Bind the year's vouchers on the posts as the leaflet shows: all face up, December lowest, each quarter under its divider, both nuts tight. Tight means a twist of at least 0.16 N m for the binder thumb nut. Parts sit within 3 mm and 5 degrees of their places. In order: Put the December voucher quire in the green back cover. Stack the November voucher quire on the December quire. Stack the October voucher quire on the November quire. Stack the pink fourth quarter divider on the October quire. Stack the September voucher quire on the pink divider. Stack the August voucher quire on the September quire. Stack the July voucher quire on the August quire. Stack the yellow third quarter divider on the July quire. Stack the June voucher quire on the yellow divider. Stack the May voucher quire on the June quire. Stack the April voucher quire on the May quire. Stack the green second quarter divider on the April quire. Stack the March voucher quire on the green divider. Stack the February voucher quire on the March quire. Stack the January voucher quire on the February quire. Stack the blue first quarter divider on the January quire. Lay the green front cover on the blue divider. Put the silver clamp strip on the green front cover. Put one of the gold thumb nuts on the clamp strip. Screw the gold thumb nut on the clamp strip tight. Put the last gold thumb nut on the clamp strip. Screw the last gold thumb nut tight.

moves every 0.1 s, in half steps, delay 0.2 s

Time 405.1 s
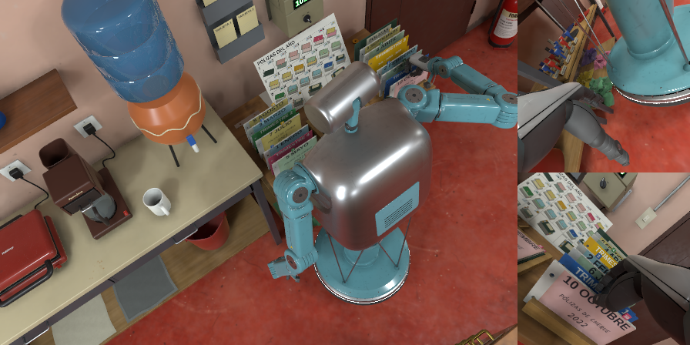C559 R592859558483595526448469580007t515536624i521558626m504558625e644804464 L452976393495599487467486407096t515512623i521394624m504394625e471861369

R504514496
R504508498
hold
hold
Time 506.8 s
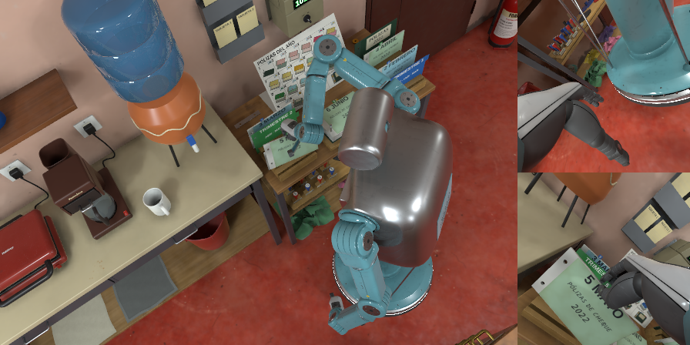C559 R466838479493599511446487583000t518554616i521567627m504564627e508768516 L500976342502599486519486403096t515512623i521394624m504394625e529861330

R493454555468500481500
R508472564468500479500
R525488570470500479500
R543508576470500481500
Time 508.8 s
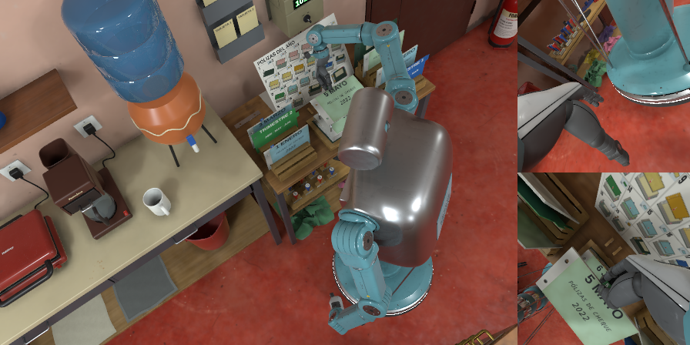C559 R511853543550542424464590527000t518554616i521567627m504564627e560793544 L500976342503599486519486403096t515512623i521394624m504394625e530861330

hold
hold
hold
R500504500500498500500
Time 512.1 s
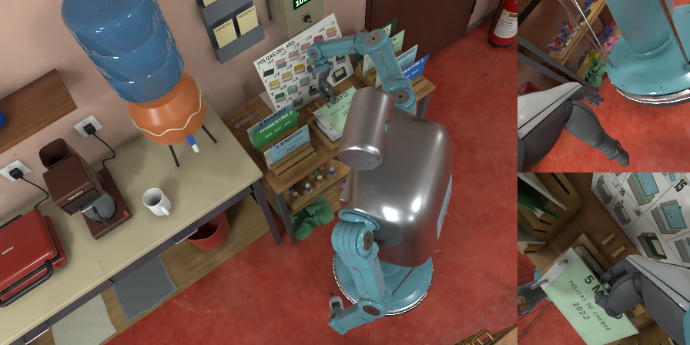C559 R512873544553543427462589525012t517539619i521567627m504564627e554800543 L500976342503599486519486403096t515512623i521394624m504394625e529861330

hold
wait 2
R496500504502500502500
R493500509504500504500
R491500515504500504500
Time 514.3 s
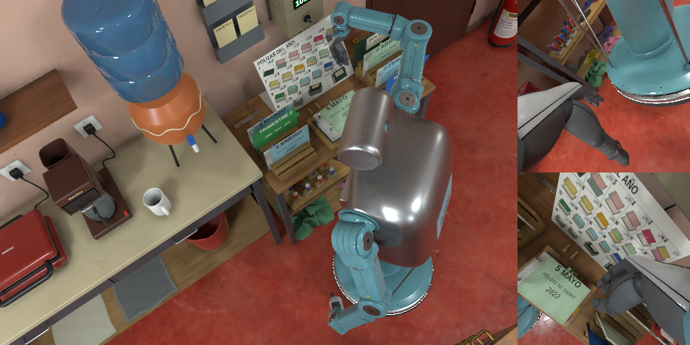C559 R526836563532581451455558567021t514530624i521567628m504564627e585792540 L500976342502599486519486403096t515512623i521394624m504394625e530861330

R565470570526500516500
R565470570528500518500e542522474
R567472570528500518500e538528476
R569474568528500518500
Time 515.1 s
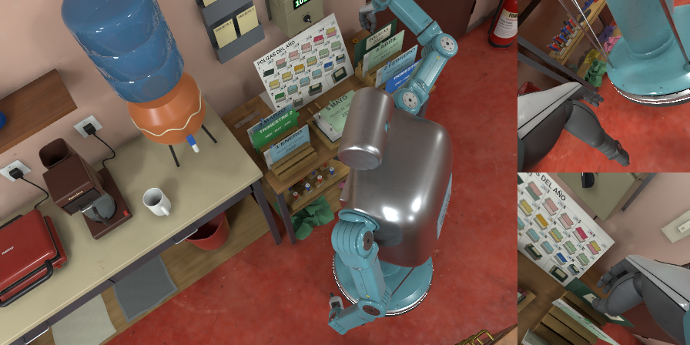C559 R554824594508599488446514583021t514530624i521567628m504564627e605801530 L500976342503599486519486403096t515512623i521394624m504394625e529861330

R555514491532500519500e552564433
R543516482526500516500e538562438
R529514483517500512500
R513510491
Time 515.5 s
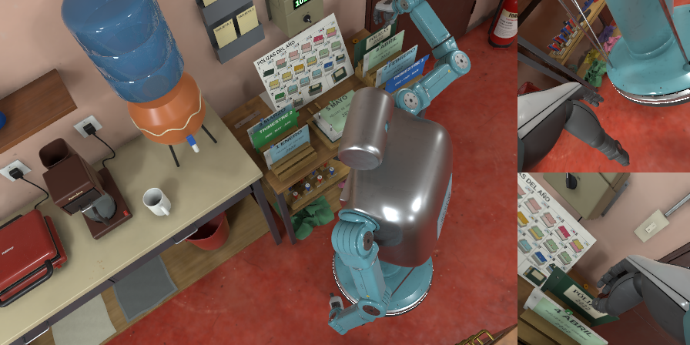C559 R566825596494599510446488583021t514530624i521567628m504564627e615811519 L500976342502599486519486403096t515512623i521394624m504394625e529861330

R506504495502500502500
R500500500
hold
hold
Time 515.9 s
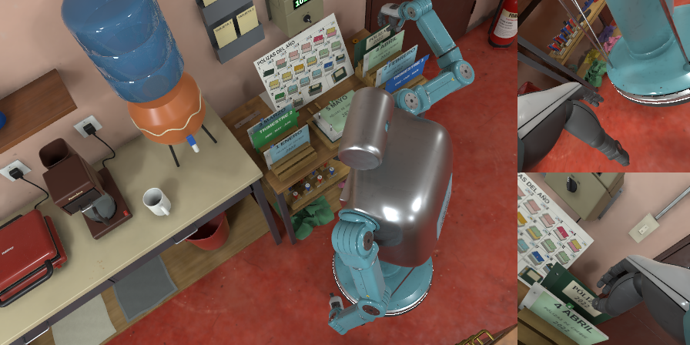C559 R569827595490598516446481582021t514530624i521567628m504564627e618817513 L500976342503599486519486403096t515512623i521394624m504394625e529861330

hold
R502518498504500504500t501504501i500490498m500494499
R503536494509500505500
R505544491509500507500t501504500
R503542494509500507500i500497499m500498499
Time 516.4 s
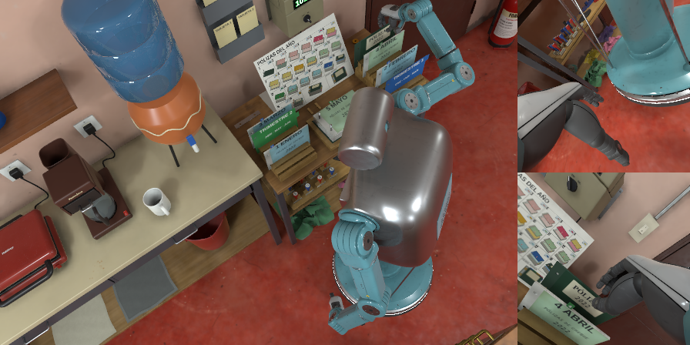C559 R569829595488598518447478582015t514531624i521562627m504561626e619818512 L500976342503599486519486403096t515512623i521394624m504394625e529861330

R501542494509498505500t501503500i500500499e501536470
R503540494509498505500
R502534496i500501500
R502530498
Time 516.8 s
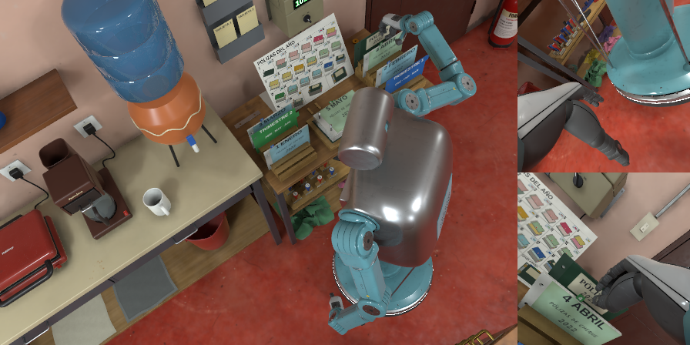C559 R569838593484596524447471580007t515535624i521557625m504558625e620825505 L500976342503599486519486403096t515512623i521394624m504394625e529861330

R500528500
R500526500
R500522500
R500518500
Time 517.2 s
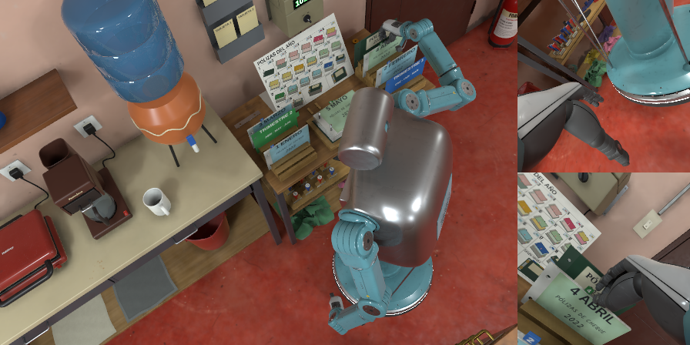C559 R569844593483595526447469579007t515536625i521558625m504557625e620829501 L500976342503599486519486403096t515512623i521394624m504394625e529861330

R500516500
R500516500e495512494
R504514498
R506514495
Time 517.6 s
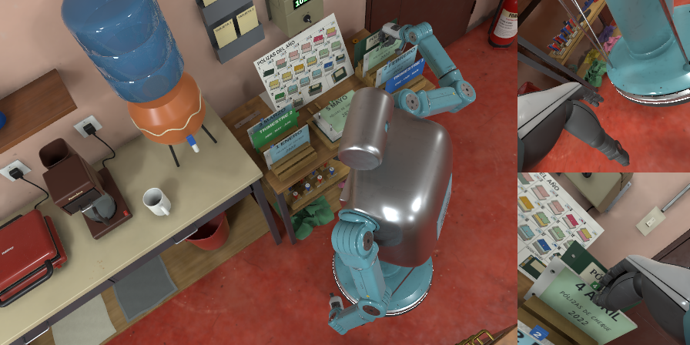C559 R569848593483595526447469579007t515536625i521558625m504557625e620830500 L500976342503599486519486403096t515512623i521394624m504394625e529861330

R504508496
hold
hold
Rt502511497
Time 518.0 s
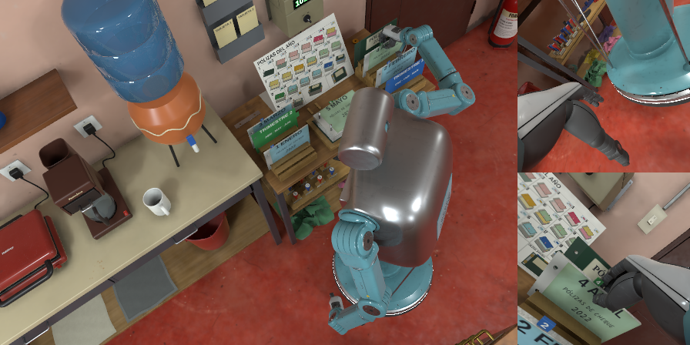C559 R570850592483595526447469579007t515536625i521558625m504558625e620831499 L500976342503599486519486403096t515512623i521394624m504394625e529861330

Rt504521492
Rt504520491
R500500500t503520490
Rt503519489
Rt502519489
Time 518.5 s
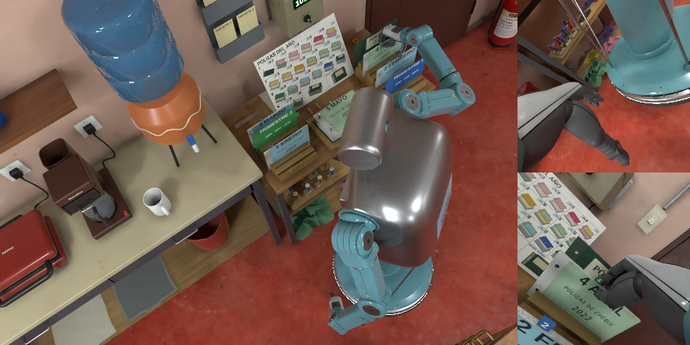C559 R570850592483595525447469579000t517547621i522562626m504561626e620831499 L500976342503599486519486403096t515512623i521394624m504394625e529861330

Rt502519488
hold
Rt502518489
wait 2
R502486496
R505472491
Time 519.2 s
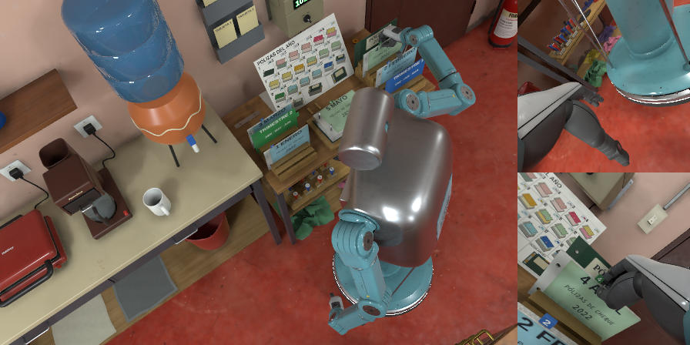C559 R570851592483595525447469579000t518550619i522563626m504563627e620832498 L500976342502599486519486403096t515512623i521394624m504394625e529861330

R505452491
R502440496e505480514
R495428507493502495500e500464538
R486424517485502491500e494444563
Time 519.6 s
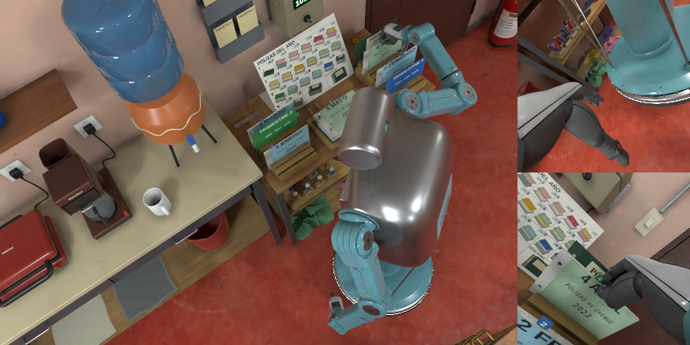C559 R571845591483595526447469579000t517552618i522565627m504565628e621830498 L500976342502599486519486403096t515512623i521394624m504394625e529861330

R476428528479500486500e482424584
R469434537472500480500e463416596
R466434541470500479500
R465436539470500479500
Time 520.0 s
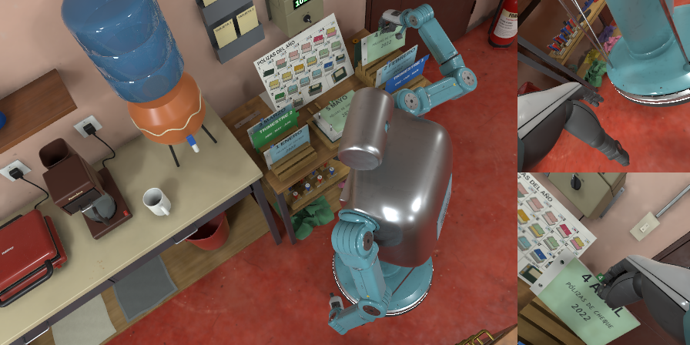C559 R569830594489598517446480582000t518553617i522566627m504564627e620819510 L500976342503599486519486403096t515512623i521394624m504394625e529861330

R463444530470500479500
R459454518470500479500
R456470498470500479500
R452486476470500479500
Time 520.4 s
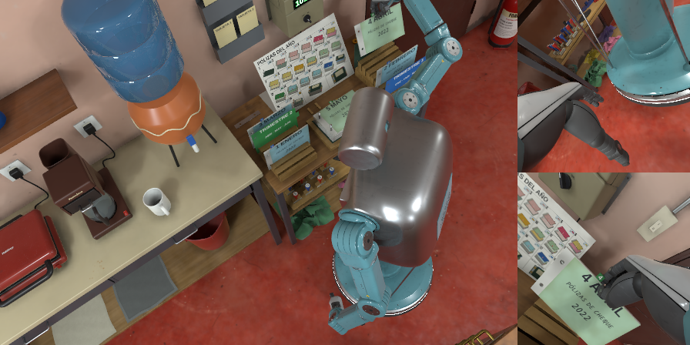C559 R562817601504600494445507583000t518553617i522566627m504564627e606800529 L500976342503599486519486403096t515512623i521394624m504394625e529861330

R447506453472500478500
R444522435472500480500
R445530425472500482500
R445532423472500482500
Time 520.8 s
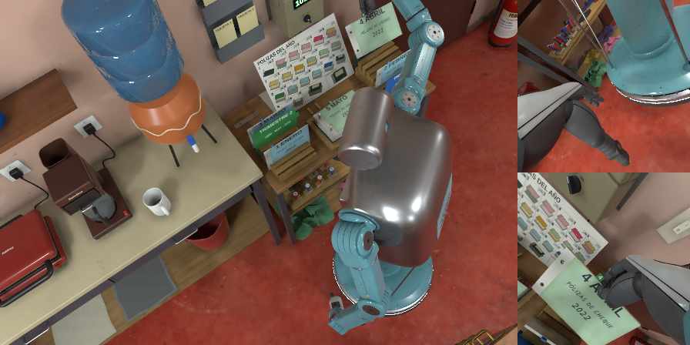C559 R552814595519594472448534578000t518553617i522566627m504564627e592792538 L500976342503599486519486403096t515512623i521394624m504394625e529861330

R445534423472500482500
R445534423472502482500
R443534423472502482500
R442534421472500482500
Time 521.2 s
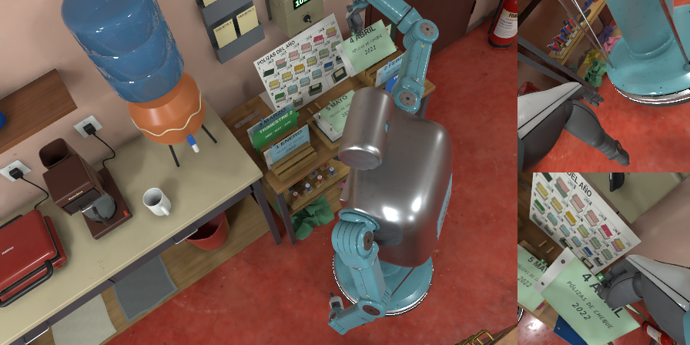C559 R541821578531583454454555569000t518553617i522567627m504564627e588791539 L500976342503599486519486403096t515512623i521394624m504394625e529861330

R445540425472498482500
R447546429470498485500
R448558437469496489500
R449568444469494493500e451504509
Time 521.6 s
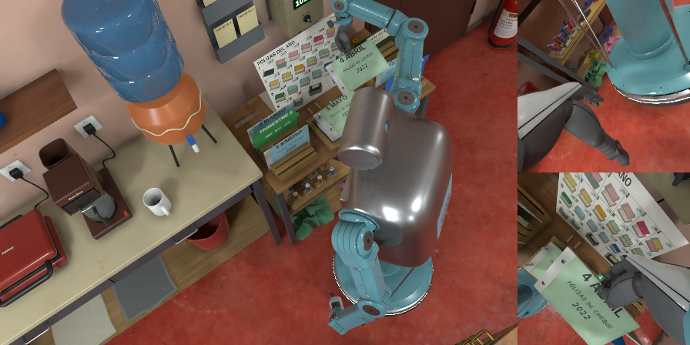C559 R529828561541568439463574556000t518554617i522567627m504564627e580790542 L500976342503599486519486403096t515512623i521394624m504394625e529861330

R451578452472494497500
R454580462474492500500
R465580471478494502500
R476572480484496501500
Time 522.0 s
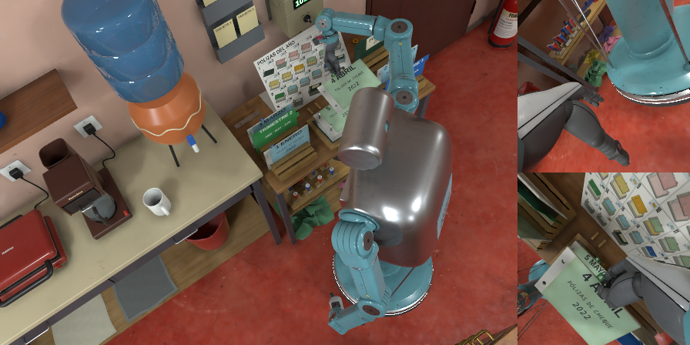C559 R518841549548550428466586537000t518554617i522567627m504564627e569791544 L500976342503599486519486403096t515512623i521394624m504394625e529861330

R489554491492498503500
R496534498
R500516500
hold
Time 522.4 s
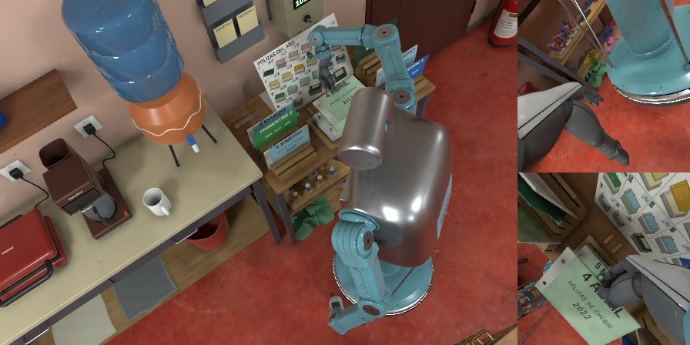C559 R513856544551541424464590525000t518554617i522567627m504564627e560796544 L500976342503599486519486403096t515512623i521394624m504394625e529861330

hold
hold
R500504500500502498500
R500510500502502498500
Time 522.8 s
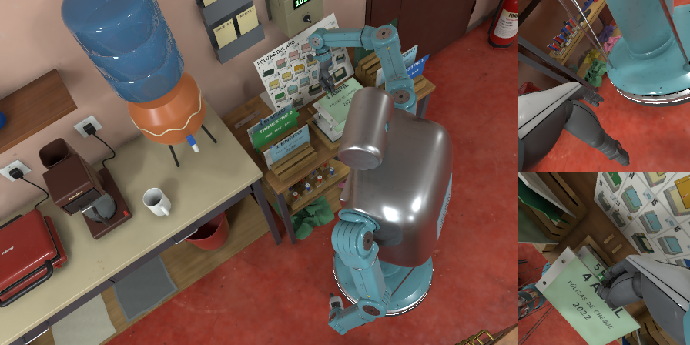C559 R513858544550541424464590525000t518554617i522567627m504564627e560797544 L500976342503599486519486403096t515512623i521394624m504394625e529861330

R500516500504504498500
R500518500504504498500
R500518500502504498500
R500518500502502498500
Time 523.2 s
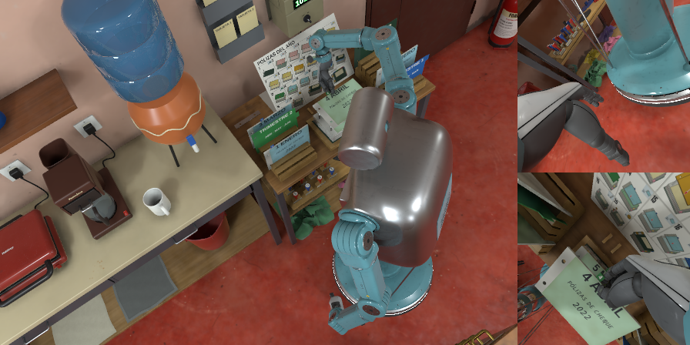C559 R513860544549542424465590527000t518554617i522567627m504564627e560798544 L500976342503599486519486403096t515512623i521394624m504394625e529861330

R500518500
R500518500
R500518500
R500518500
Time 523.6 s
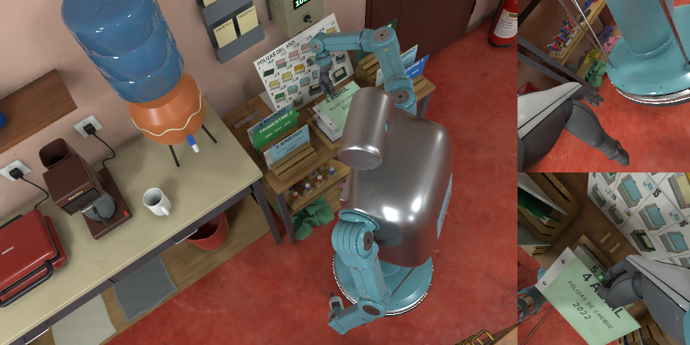C559 R513864544549542424467590529000t518554617i522567627m504564627e559799544 L500976342503599486519486403096t515512623i521394624m504394625e529861330

R500514500
R500510500e494496501
hold
hold
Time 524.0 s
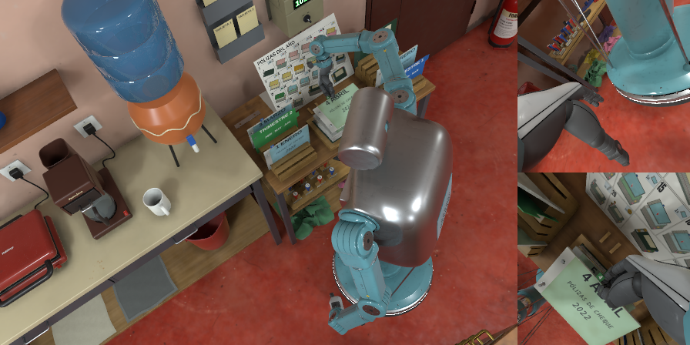C559 R513868544549542424467590529000t518554617i522567627m504564627e558800544 L500976342503599486519486403096t515512623i521394624m504394625e529861330

R500500500
hold
R500502500
R500514500
R502526500
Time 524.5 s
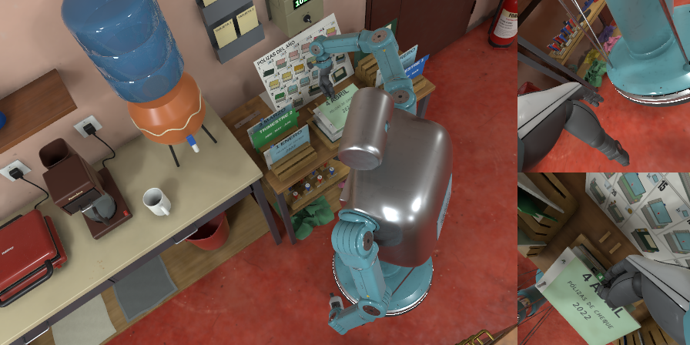C559 R513868544549542424467590529000t518554617i522567627m504564627e558799544 L500976342503599486519486403096t515512623i521394624m504394625e529861330

R502520500
hold
R500500500
hold
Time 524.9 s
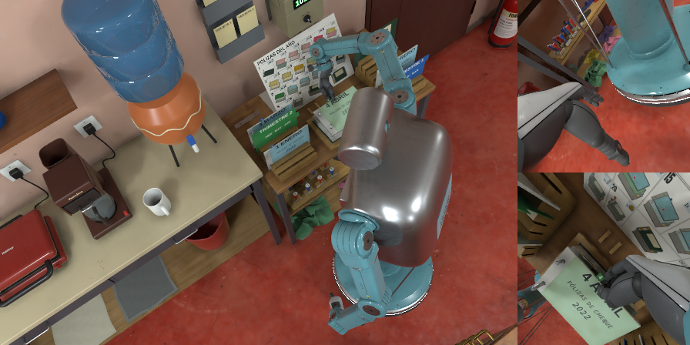C559 R513872544549542424467590529000t518554617i522567627m504564627e557801544 L500976342503599486519486403096t515512623i521394624m504394625e529861330

Rt499493502i500499500m500499500
Rt500491501i500499500m500500501
Rt500492501i500499500m500499500
Rt500491501
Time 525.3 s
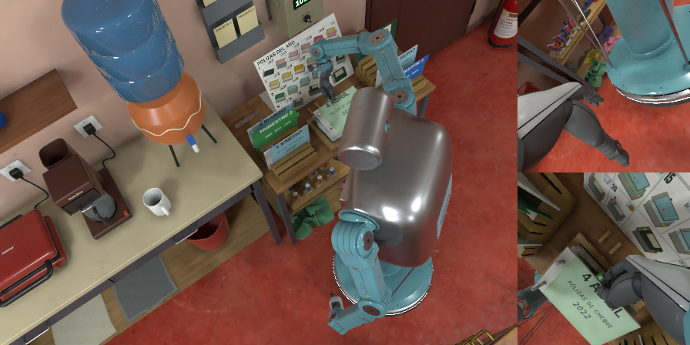C559 R513872544549542424467590529000t518550618i522567627m504564628e557801543 L500976342503599486519486403096t515512623i521394624m504394625e529861330

Rt498490502i500500499m500500499
Rt498493502i500500499
Rt499497501i500500501
Ri500500501
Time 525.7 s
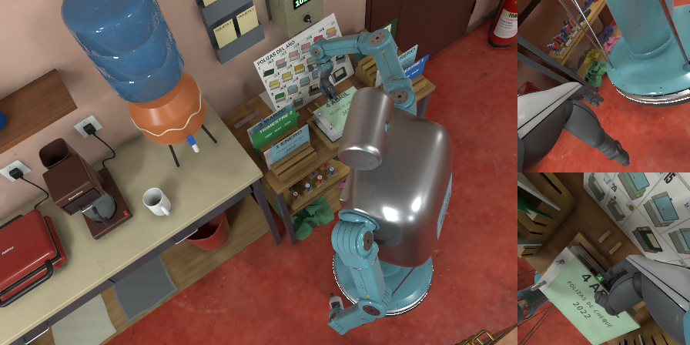C559 R513872544549542424467590529012t517539620i522567627m504564628e557801543 L500976342503599486519486403096t515512623i521394624m504394625e529861330

Ri500499500m500499500
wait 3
R496500504500500502500
R493500509502500504500
R491500513504500504500
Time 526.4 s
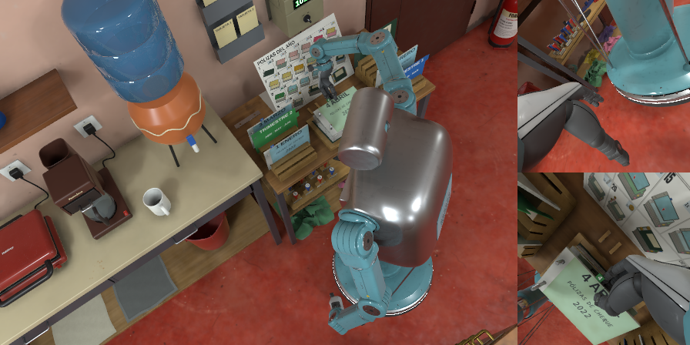C559 R513872544549542424467590529014t516538620i522567627m504565628e557801543 L500976342503599486519486403096t515512623i521394624m504394625e529861330

R489500515506500503500
R488500517507500505500
R488500519507500505500
R488490519511500507500
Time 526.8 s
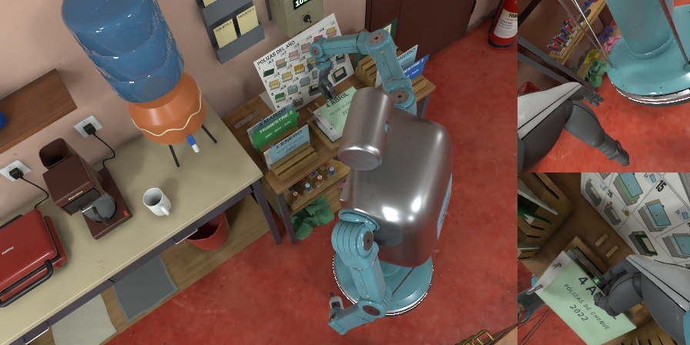C559 R511872546548546425465588531013t516538620i522567627m504565628e556801543 L500976342503599486519486403096t515512623i521394624m504394625e529861330

R486476517513500509500t499500501
R489444509519502510500t499496502
R490414499523502510500t498494503
R484402481523504506500t498494503
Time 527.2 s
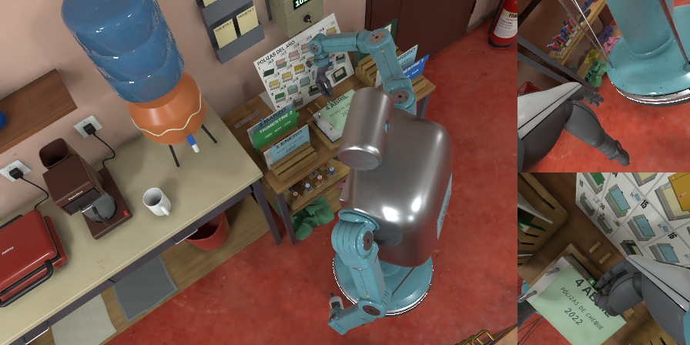C559 R508870551545553428460584537013t516537621i522567627m504564628e556800544 L500976342503599486519486403096t515512623i521394624m504394625e529861330

R475406468520506502500t499495502
R464414461520506502500
R454422458522506504500e492470499
R442434455525506508500
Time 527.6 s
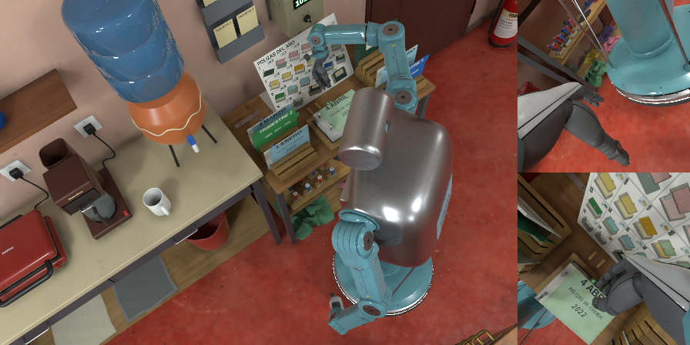C559 R505852548540567437458574552020t514531624i522567627m504564628e565793544 L500976342502599486519486403096t515512623i521394624m504394625e529861330

R430444454525504512500
R422458455525502514500
R416464456526500518500
R416470456526500518500
